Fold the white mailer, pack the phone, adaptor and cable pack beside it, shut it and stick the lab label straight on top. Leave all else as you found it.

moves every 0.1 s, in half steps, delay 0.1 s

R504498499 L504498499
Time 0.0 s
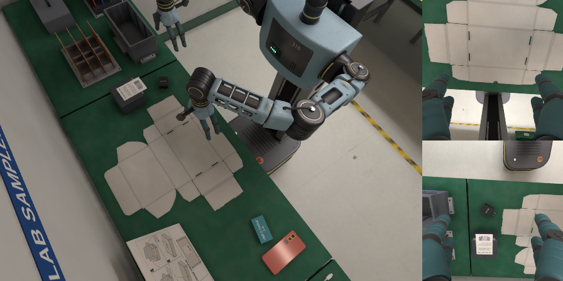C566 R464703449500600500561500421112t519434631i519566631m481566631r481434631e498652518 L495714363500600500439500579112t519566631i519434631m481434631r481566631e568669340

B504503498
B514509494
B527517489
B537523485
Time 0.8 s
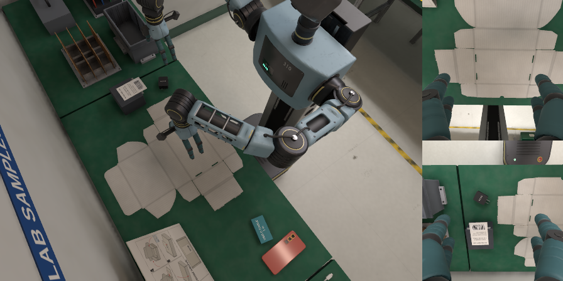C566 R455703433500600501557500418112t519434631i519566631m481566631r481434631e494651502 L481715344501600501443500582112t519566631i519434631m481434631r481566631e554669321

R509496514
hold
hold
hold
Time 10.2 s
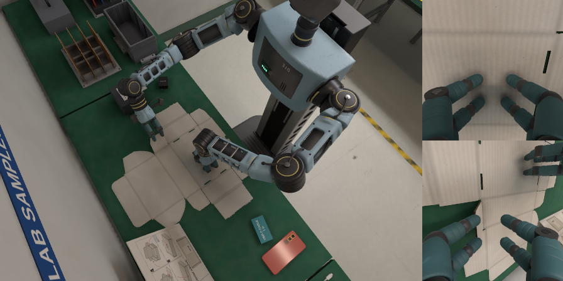C566 R449755366536580451547440436024t519478629i519519630m481519630r481478629e479719451 L499773344500600500559499419029t518526630i519480629m481481629r481519629e560690307

R544494441493500495500t500494502i500505501m500505501r500495502 Lt500500501i500496501m500495501r500505501
R544504441i500505501m500505501r500494502 Lt500501501i500496501m500495501r500506501
R544516441495500497500t500493502 Lt500502501i500495501m500494501
R541528446495500497500r500494501 Lr500505501
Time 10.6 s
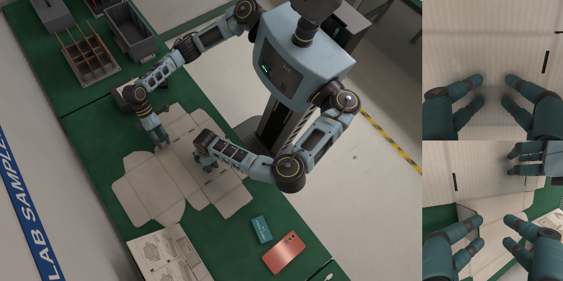C566 R457752357537578449546437437028t519479629i519523630m481523630r481480629e480720446 L499773344500600500559499419029t518524630i519479629m481480629r481521630e560690307

R538540450495500495500i500502500m500502500 Lr500505501
R532548460 Lt500503501i500495501m500495501
R523552468495500497500
R517546478t500498500i500501500m500501500 Li500494502m500495502
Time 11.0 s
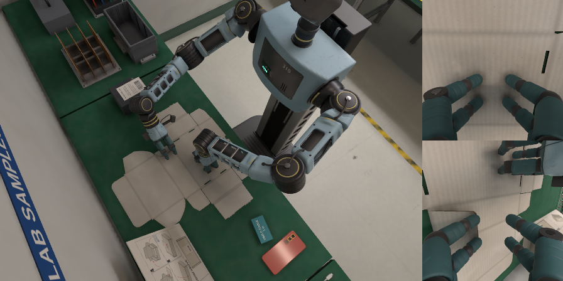C566 R463758348539576448545435439035t519475631i519526631m481526631r481475630e483722441 L499773344501600499559499419030t518525630i519479629m481478629r481522630e560690307

R513538485t500497501i500502501m500502501r500497501 Lr500504501
R506526492
Lr500504501
Rt500498500i500501500m500501500
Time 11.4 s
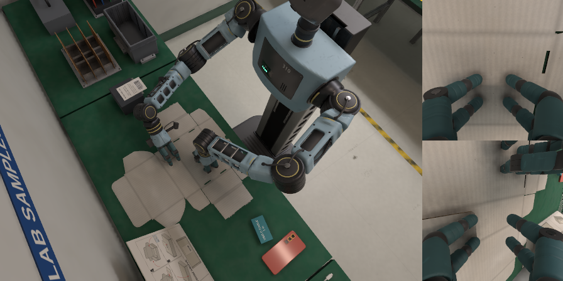C566 R465765345540575447544434440039t519472631i519527631m481527631r481473631e485724439 L499773344500600500559500419030t518525630i519478629m481478629r481523630e560689307

hold
hold
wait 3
R498500500t500500499
hold
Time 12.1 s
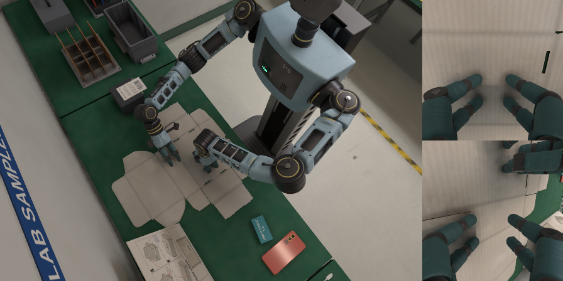C566 R465765345539575446544434440041t519471631i519528631m481528631r481472631e485724439 L499773344500600500559500419031t518525630i519478629m481478630r481523630e560689307

hold
hold
R497482505t500501501
R491462512
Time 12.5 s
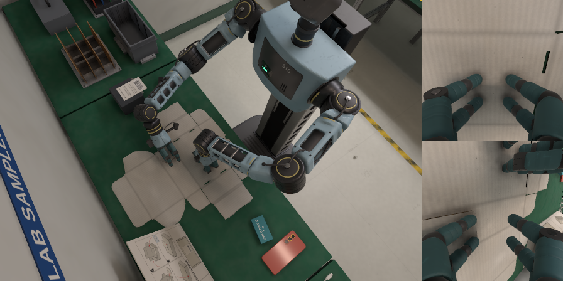C566 R465765345539575446544434440041t519471630i519528631m481528631r481472631e485724439 L499773344500600500559500419031t518525630i519478629m481478630r481523630e560689307

R483446522502500502500
R475444534505500503500
R467450544505500503500
R465458555505500503500
